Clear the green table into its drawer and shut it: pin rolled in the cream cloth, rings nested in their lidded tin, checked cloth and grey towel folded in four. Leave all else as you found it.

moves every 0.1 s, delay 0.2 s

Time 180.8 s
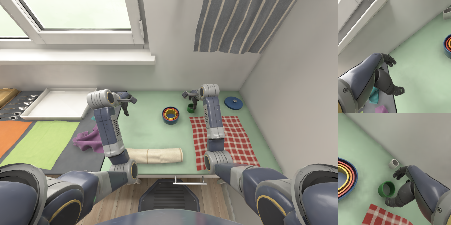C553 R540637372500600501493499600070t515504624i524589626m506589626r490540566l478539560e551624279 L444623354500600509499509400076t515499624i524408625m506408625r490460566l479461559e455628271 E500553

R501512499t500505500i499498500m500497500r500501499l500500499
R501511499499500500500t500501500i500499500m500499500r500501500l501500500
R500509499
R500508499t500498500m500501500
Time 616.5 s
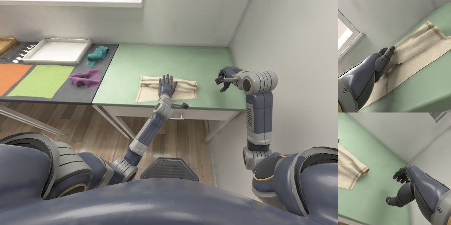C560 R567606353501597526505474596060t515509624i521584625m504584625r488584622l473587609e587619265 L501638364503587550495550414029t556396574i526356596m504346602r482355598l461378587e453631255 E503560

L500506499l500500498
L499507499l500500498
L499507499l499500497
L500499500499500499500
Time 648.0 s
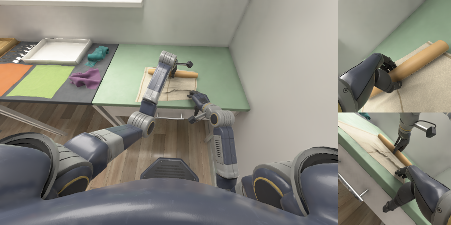C560 R534636340489594533473465590096t515487623i521606624m504608625r487607622l472604602e554630230 L508627396502599514485514402036t515480624i521429626m504429625r488429621l472433609e472608297 E503560

R500501493
R500501493m500495501
R499501493
R499501493i500498500m500495501
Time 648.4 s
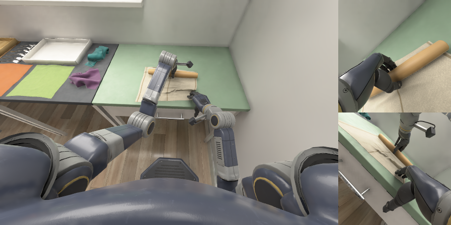C560 R534636338489594533473465590096t515487623i521607624m504608625r487607622l472604602e554629228 L508627396502599514486514402036t515480624i521429626m504428625r487429622l472433609e472608297 E503560

R500501493m500494501
R500502493
R500502493m500495501
R500502493
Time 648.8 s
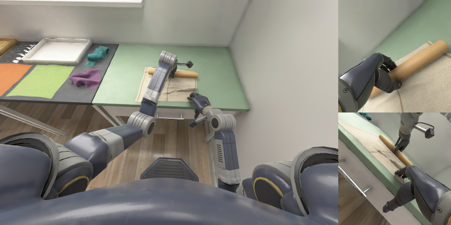C560 R534635336489594534473465590096t515487623i521605625m504607625r487607622l472604602e555629226 L508627396502599514486514402036t515480624i521429626m504428625r487429622l472433609e472608297 E503560

R500502493m500496501
R500502493i501502499m500497501
R500502493
R500502493i501503499
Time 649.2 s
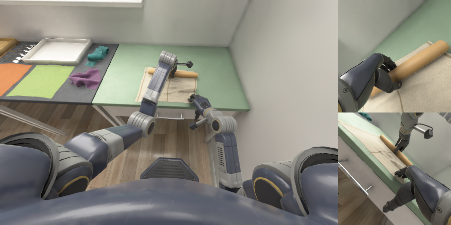C560 R534635333489593534473465590096t515487623i521604625m504605625r487607622l472604602e555628223 L508627396502599514486514402036t515480624i521429626m504428625r487429622l472433609e472608297 E503560

R500501493i500503499m500497501
R500501493i500503499
R500501493
R500501494i500502499
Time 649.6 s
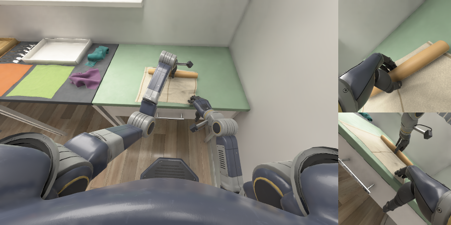C560 R534635330489594533473465590096t515487623i521605624m504606625r487607622l472604602e555627219 L508627396502599514486514402036t515480624i521429626m504428625r487429622l472433609e472608297 E503560

Ri499500500
Lt501478495l501501499
hold
hold
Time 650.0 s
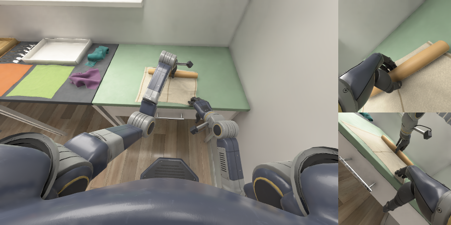C560 R534635329489594533473465590096t515487623i521606624m504607626r487607622l472604602e555627218 L508627396502599514486514402036t515480624i521429626m505428625r487428622l473433609e472608297 E503560

Ri501500500 L499495499
L499491499
L499487498
L498487495r500503499l499500500
Rm500495500 L496489489500499500500
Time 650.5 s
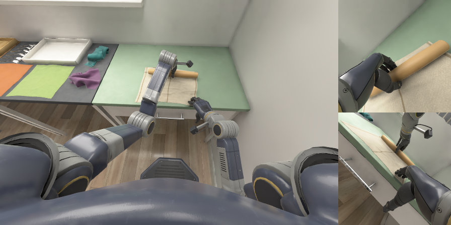C560 R534635329489594533473465590096t515487623i521606624m504607625r487607622l472604602e555627218 L508626396502599514486514402036t515480624i521429626m505428626r487428622l473433609e472608297 E503560

L494493481
L493496474500499500500
Rm500496501 L492498470500499500500
L491499468500498500500
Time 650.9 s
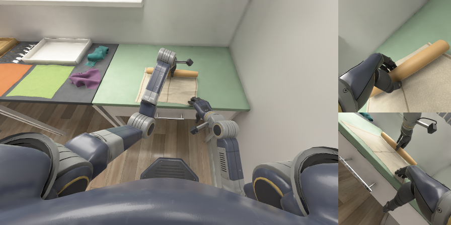C560 R534635329489594533473465590096t515487623i521606624m504606625r487607622l472604602e555627218 L506622390502599514487514402036t515480624i521429626m505428626r487429621l473433609e471611293 E503560

L490499468
L490499469500498500500
L491499470
L493501475499499500500
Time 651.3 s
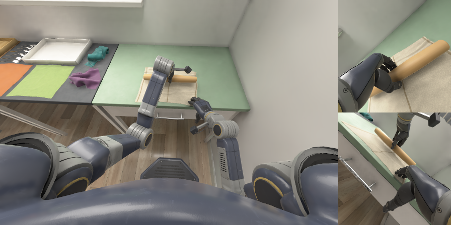C560 R534635329489594533473465590096t515487623i521606624m504606625r487607622l472604602e555627218 L502622377502599514489514402036t515480624i521429626m505428626r487429621l473433609e468619285 E503560

L495503481
L497505489
L498507495
L499506498
